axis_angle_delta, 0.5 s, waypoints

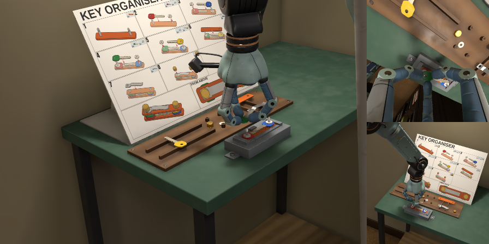R 424 -224 57, 1 -1 -100, 5 -100 1, 20, tips 0 -19 132, 15 8 132, -15 8 133. Base. Camera -171 484 495, 67 -61 -43, -70 -71 -6

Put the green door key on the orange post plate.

position: -1.3 -0.2 -0.7; rotation: 0.00 0.00 -1.00 12.5; gripper: 0.4; thumb: 0.0 0.2 -0.1; index: -0.4 -0.2 -0.2; middle: 0.4 -0.2 -0.2
